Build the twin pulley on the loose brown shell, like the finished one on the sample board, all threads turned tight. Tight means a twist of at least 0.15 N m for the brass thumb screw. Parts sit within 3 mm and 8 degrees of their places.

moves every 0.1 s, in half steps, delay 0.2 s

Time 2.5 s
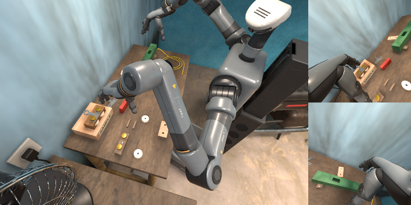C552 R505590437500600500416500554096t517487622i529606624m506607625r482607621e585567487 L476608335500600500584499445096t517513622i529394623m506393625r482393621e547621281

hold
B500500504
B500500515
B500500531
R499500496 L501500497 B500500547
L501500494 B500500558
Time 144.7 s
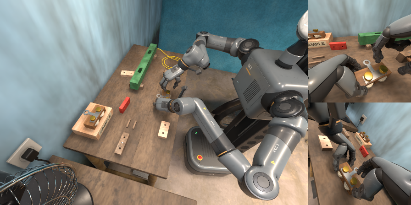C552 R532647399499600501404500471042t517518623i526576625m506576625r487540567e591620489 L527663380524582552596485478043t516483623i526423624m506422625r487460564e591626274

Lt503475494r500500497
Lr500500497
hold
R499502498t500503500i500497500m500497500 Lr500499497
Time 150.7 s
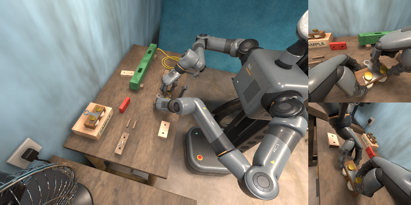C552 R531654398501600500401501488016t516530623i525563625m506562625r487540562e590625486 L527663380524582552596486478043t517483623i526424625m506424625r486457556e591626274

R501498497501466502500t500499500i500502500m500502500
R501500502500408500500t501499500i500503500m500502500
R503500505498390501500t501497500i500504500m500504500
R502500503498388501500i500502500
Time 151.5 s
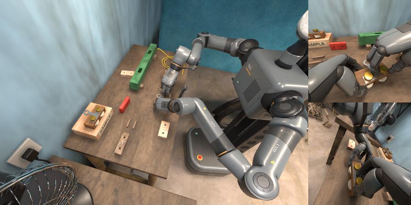C552 R531654398500600501464501407021t517529624i525565625m506565625r487540566e593621491 L527663380524582552596486478043t517483623i526424625m506424625r486457556e591626274

R501498497498516501500t500503499i500498499m500498499
R502500499500580500500t501510497i500496499m500496498r500500498e526510521
R502498499500606500500t502516495i500494498m500494497r500500497e523528513
R501498497500612500500t503518495i499492498m500492497
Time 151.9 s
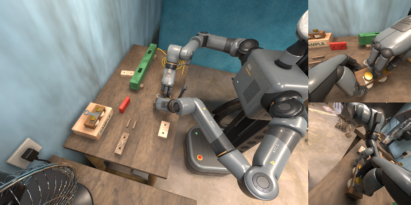C552 R531654398501600500447501415017t516531624i525564625m506563625r487541566e593621490 L527663380524582552596486478043t517483623i526424625m506424625r486457556e591626274

R499498496500612500500t503517495r500500497
R498498497501612502500t502510497i500495499m500495498r500500499
R498498497501612502500t500502500i500499500m500499500r500500501
R499496498501578502500t500499500i500501500m500501500
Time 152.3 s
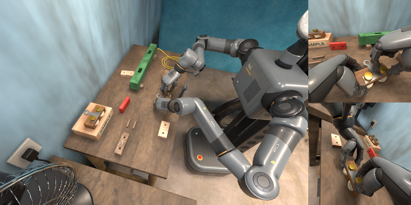C552 R531654398501600500404501472016t516531624i525564625m506563625r487541563e591627486 L527663380524582552596486478043t517483623i526424625m506424625r486457556e591626274

R499498498501494502500t500499500i500502500m500502500
R500500500501422502500t501499500i500503500m500502500
R503500505500392500500t501498500i500504500m500503500
R502500503500388500500t500496500m500504500
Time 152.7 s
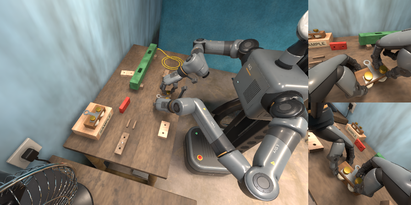C552 R531654397500600500406501467021t516528624i525566625m506565625r487541565e590628485 L527663380524582552596486478043t517483623i526424625m506424625r486457556e591626274

R498500501497390499500
R498498501497392499500t501507500i499495500m500494500r500500502
R499498503497394499500m500494500
R500498500497414499500t501508499i499494499m500494499
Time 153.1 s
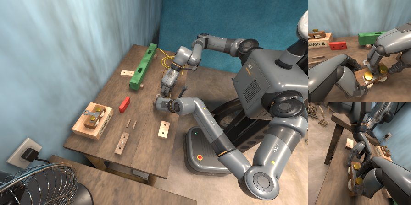C552 R531654398500600501450501413025t516526624i525567625m506567625r487540565e594623490 L527663380524582552596486478043t517483623i526424625m506424625r486457556e591626274

R499498498498490501500t500503499i500498500m500498499
R501498497500566500500t500509497i500496499m500495498r500500499
R503498501500600500500t501516495i500494498m500493497r500500497
R502498499500606500500t503519494i499492497m500492496
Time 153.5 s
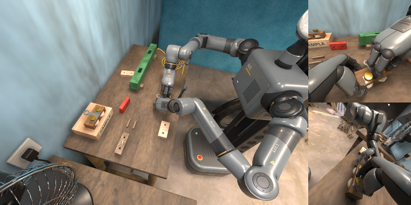C552 R531654398500600501460501408017t516530624i525564625m506563625r487541567e593622490 L527663380524582552596486478043t517483623i526424625m506424625r486457556e591626274

R499498496500608500500r500500497
R498498497501610502500t502514496i499494498m500493497
R498496497501612502500t501505499i500498500m500498500r500500501
R498496497501602502500t500499500i500501500m500501500
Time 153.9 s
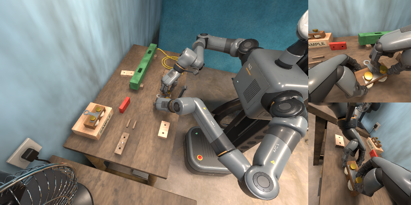C552 R531654398501600500403501474016t516531624i525563624m506563624r487541563e592625488 L527663380524582552596485478043t517483623i526424625m506424625r486457556e591626274

R499496498501530502500t500499500i500501500m500501500
R500498500501444502500t500499500i500502500m500502500e524484537
R502500503500398500500t500498500i500503500m500502500
R503500505500388500500t500497500i500504500m500504500
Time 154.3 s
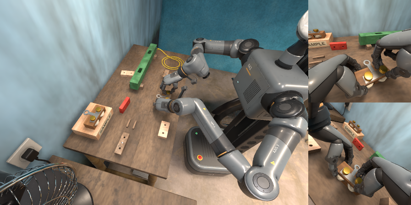C552 R531654397500600500401500485020t516529624i525565625m506565625r487541564e589626484 L527663379524582552596486478043t517483624i526424625m506424625r486457556e591626274

R501500502499390498500t500497500m500504500
R500500500497392499500t501504500i500498500m500497500r500500502
R498498501497394499500t501508500i500495500m500494500
R499498503497396499500
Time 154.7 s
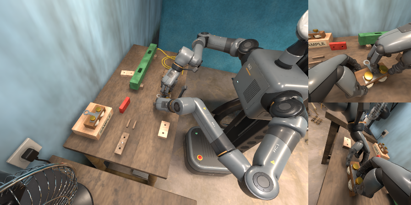C552 R531654398500600501443501418025t516527624i525568625m506568625r487541565e594621491 L527663380524582552596486478043t517483624i526424625m506424625r486457556e591626274

R500498500497456499500t501502499i500495500
R501500497500540500500t500506498i500498499m500496498
R502500499502592499500t501513496i500496498m500494497r500500498e527520518
R502498499500608500500t502519495i500494498m500492497r500500497
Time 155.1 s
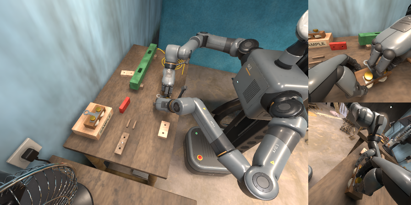C552 R531654398500600501467501405018t516530624i525563625m506564625r487541566e592620490 L527663380524582552596486478043t517483624i526424625m506424625r486457556e591626274

R501498497498612501500t503518494i499493498
R498498497501612502500t502516495m500492497r500500497
R498498497501612502500t501507498i500497499m500496498r500500499
R496498498501612502500t500499500i500500499m500500499r500500502
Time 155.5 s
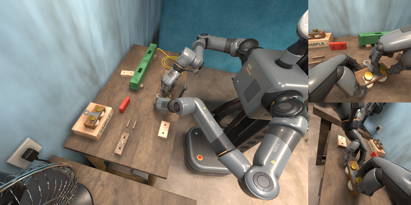C552 R531654398501600500405501468016t516532624i525564624m506564625r487541563e593625488 L527663380524582552596486478043t517483624i526424625m506424625r486457556e591626274

R499496498501556502500t500498500i500501500m500501500r500500502
R500498500503468501500t500498500i500502500m500502500
R501500502502410499500t501499500i500503500m500502500
R502500503500392500500t500497500i500504500m500503500
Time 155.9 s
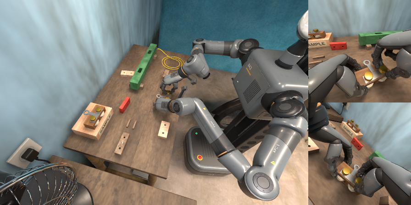C552 R531654397500600500402500482021t516529624i525565624m506566625r487541564e588628483 L527663380524582552596486478043t517483624i526424625m506424625r486457556e591626274

R502500503500390500500t500497500i500502500m500503500
R499502503499392498500t501500500i500501501m500499500r500500502
R498500501497392499500t501507500i500495501m500494500
R499498503497392499500i499491500
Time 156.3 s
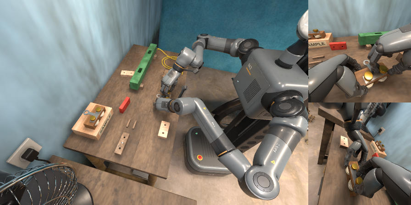C552 R531654398500600501437501423025t516527624i525568624m506568625r487541565e594623491 L527663380524582552596486478043t517483624i526424625m506424625r486457556e591626274

R500496500497418499500i499494500m500494500
R501498497497460499500t500503499i500498499m500497499
Rt501510497i500497499m500496498r500500499 Lt502473494i499513498m500513497
Rt501516495i500494498m500494497r500500497
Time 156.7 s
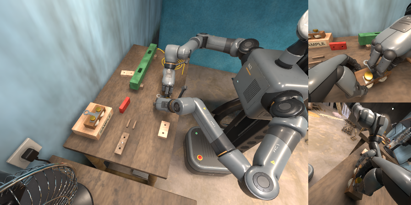C552 R531654398500600500489500401018t517529625i525563625m506563626r487541566e590622487 L527663380524582552596486478043t517483624i526424625m506424625r486457556e591626274

Rt501519494i499492498m500492496
R500498500502528499500r500500497
R500498500502572499500m500491496r500500497
R502498499500600500500
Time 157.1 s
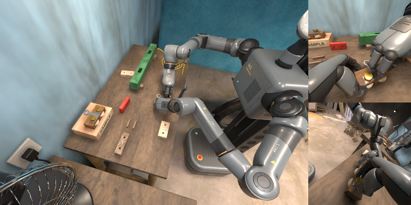C552 R531654398501600501473501404016t516531624i525563625m506564625r487541563e591621488 L527663380524582552596486478043t517483623i526423625m506423625r486457556e591626274

R501498497501606502500r500500497
R501498497501608502500
R498498497501608502500t503516495r500500498
R498498497501610502500t501508498i500496499m500496499r500500499
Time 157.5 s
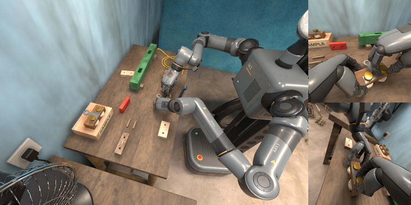C552 R531654398501600501418501443016t516531624i525563625m506564625r487541560e594622490 L527663380524582552596485478043t517483623i526423625m506423625r486457556e591626274

R497498499501608502500t500499500i500501500m500501500r500500501
R498498501501552502500
R500498500500464500500t500499500i500502500m500502500
R502500503502408499500t500499500i500502500m500502500r500500501
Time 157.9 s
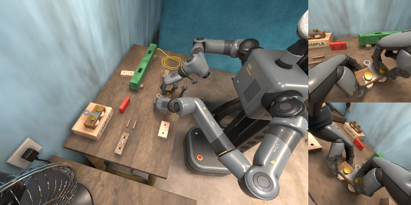C552 R531654397500600500400500504019t516529624i525564625m506565625r487541560e586627481 L527663380524582552596486478043t517483623i526423625m506423625r486457556e591626274

R503500505500390500500t500497500i500504500m500503500
R501500502499388498500t500495500i500504500m500503500r500500503
R498500501499390498500t501497500m500501500r500500504
R498500501497392499500t501507499i499494499m500493499r500500505
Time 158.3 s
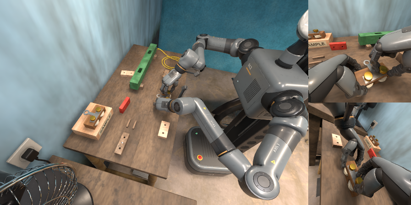C552 R532654398500600501431501428026t516526624i525568625m506568625r487541562e594623490 L527663380524582552596486478043t516483623i526423625m506423625r486457556e591626274

R499498503497394499500t501508499m500493499
R500498500497432499500m500494500
R501498497497514499500t500502500i500499500m500498499
R502498499500580500500t500508498i500498499m500497498r500500499e523506521
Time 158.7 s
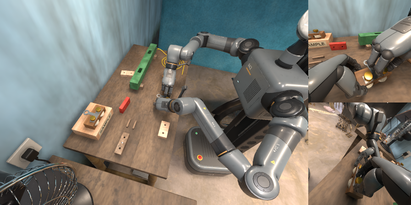C552 R531654398500600500480500402018t517529624i525563625m506563625r487541566e591620488 L527663380524582552596486478043t516483623i526423625m506423625r486457556e591626274

R502498499500606500500t501515496i500495499m500494497r500500497e523530513
R501498497500612500500t502516495i499493498m500492497
R498498497500614500500i499492498m500491496r500500497
R498498497501612502500t501509498i500495499m500494498r500500499
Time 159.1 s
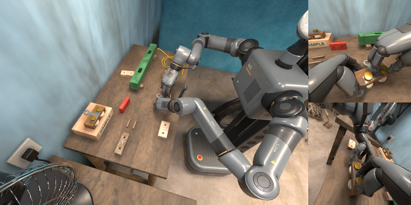C552 R532654398501600500424501436016t516531623i525564625m506564625r487541564e594624490 L527663380524582552596486478043t516483623i526423625m506423625r486457556e591626274

R498498497501612502500t500501500i500499500m500499500r500500501
R499498498501578502500t500499500i500501500m500501500r500500502
R500498500501494502500t500499500i500502500m500502500
R501500502500422500500t500498500i500503500m500502500
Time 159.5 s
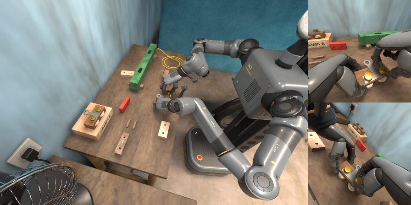C552 R531654397501600499400501504019t516529624i525564625m506565625r487541564e587629480 L527663380524582552596486478043t516483623i526423625m506423625r486457556e591626274

R502500503500392500500t500498500i500504500m500503500
R502500503500388500500t500497500i500502500m500503500
R499500503498390501500i500501500
R498498501497392499500t501506500i500495500m500494500r500500502
